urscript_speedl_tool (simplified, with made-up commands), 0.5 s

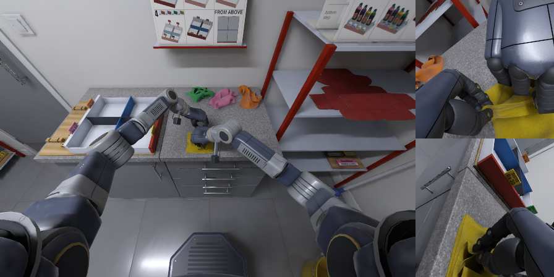R -37 598 431, 0 94 35, -97 -8 22, 0, tips 13 39 125, 24 47 125, 6 51 126, -10 43 56, -22 41 51. L -35 595 522, 9 100 1, -98 9 -15, 0, tips 16 -46 122, 21 -59 127, 3 -53 124, -10 -43 56, -22 -41 51. Base. Head 0 52. Camera 635, 0 79 61, 100 0 0

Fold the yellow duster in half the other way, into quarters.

right: speedl(in_tool([0.009, 0.014, 0.016, 0.03, 0.00, -0.02]), a=5)
right: rq_move(255)
right: set_thumb([0.000, 0.000, 0.000])
right: set_index([0.000, 0.000, 0.000])
right: set_middle([0.000, 0.000, 0.000])
right: set_ring([0.000, 0.000, 0.000])
right: set_little([0.000, 0.000, 0.000])
left: speedl(in_tool([-0.005, 0.020, 0.016, 0.01, 0.00, 0.02]), a=5)
left: rq_move(255)
left: set_thumb([0.000, 0.000, 0.000])
left: set_index([0.000, 0.000, 0.000])
left: set_middle([0.000, 0.000, 0.000])
left: set_ring([0.000, 0.000, 0.000])
left: set_little([0.000, 0.000, 0.000])
set_base([0.000, 0.000, 0.000])
set_head([0.00, 0.00])
